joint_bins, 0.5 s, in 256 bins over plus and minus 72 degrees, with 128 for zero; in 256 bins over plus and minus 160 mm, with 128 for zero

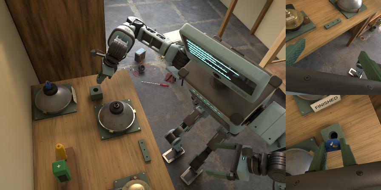R joints 146 78 -93 121 -101 97 71, 478 -432 982, 37 -22 -90, -52 -85 0, 27. L joints 81 68 -8 139 -69 75 0, 376 199 1062, 34 -72 -60, -92 -39 -5, 110. Torso joints 319. Base. Camera 829 242 1807, -44 -44 -78, -78 62 9

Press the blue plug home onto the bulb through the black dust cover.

131 102 130 132 137 129 147 0 128 128 128 128 128 128 128 255 129 128 128 128
